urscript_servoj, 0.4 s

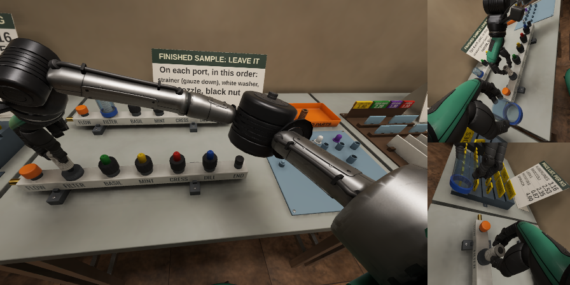R joints 90 0 -73 84 57 -75 36, 482 204 121, 0 0 -100, 71 71 0, 17, tips 15 31 124, 24 63 125, 6 63 125, -10 43 56, -22 42 51. L joints 143 91 -114 101 120 -82 -43, 432 381 196, 0 -2 -100, -54 84 -2, 41, tips 15 -19 124, 24 -75 125, 7 -74 125, -10 -43 56, -22 -42 51. Torso joints 220. Base. Head -19 36. Camera 150 -28 408, 67 -26 -69, -32 -95 5
servoj([1.5670, -0.0081, -1.2761, 1.4650, 0.9970, -1.3159, 0.6348]) # right
rq_move(211) # right
set_thumb([0.015, 0.031, 0.124]) # right
set_index([0.024, 0.063, 0.125]) # right
set_middle([0.006, 0.063, 0.125]) # right
set_ring([-0.010, 0.043, 0.056]) # right
set_little([-0.022, 0.042, 0.051]) # right
servoj([2.4911, 1.5804, -1.9930, 1.7694, 2.1029, -1.4327, -0.7475]) # left
rq_move(147) # left
set_thumb([0.015, -0.019, 0.124]) # left
set_index([0.024, -0.075, 0.125]) # left
set_middle([0.007, -0.074, 0.125]) # left
set_ring([-0.010, -0.043, 0.056]) # left
set_little([-0.022, -0.042, 0.051]) # left
set_torso([0.220])
set_base([0.000, 0.000, 0.0000])
set_head([-0.3304, 0.6198])

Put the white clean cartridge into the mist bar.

servoj([1.5407, -0.0008, -1.2930, 1.4696, 0.9758, -1.2945, 0.6375]) # right
rq_move(250) # right
set_thumb([0.018, 0.062, 0.111]) # right
set_index([0.021, 0.047, 0.120]) # right
set_middle([0.006, 0.047, 0.118]) # right
set_ring([-0.010, 0.044, 0.055]) # right
servoj([2.4902, 1.5780, -1.9938, 1.7662, 2.1041, -1.4320, -0.7489]) # left
rq_move(188) # left
set_thumb([0.016, -0.045, 0.117]) # left
set_index([0.022, -0.059, 0.122]) # left
set_middle([0.006, -0.062, 0.121]) # left
set_ring([-0.010, -0.044, 0.056]) # left
set_little([-0.021, -0.041, 0.051]) # left
set_base([0.000, 0.000, -0.0002])
